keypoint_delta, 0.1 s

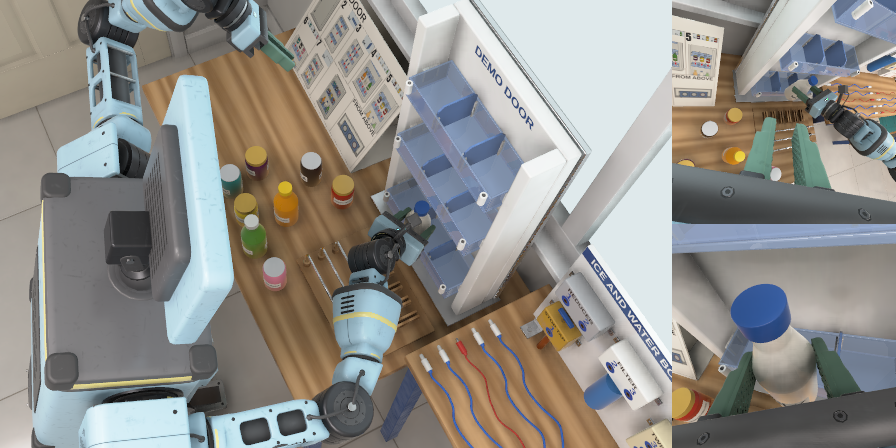R 229 1496 726, 54 53 65, 77 0 -63, 54. L -50 1185 908, 69 69 -21, 9 -37 -92, 18. Base. Camera 1712, 3 90 43, 100 -4 0

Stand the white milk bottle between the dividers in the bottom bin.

R525501513509500493493500505 L500500500 B500500500
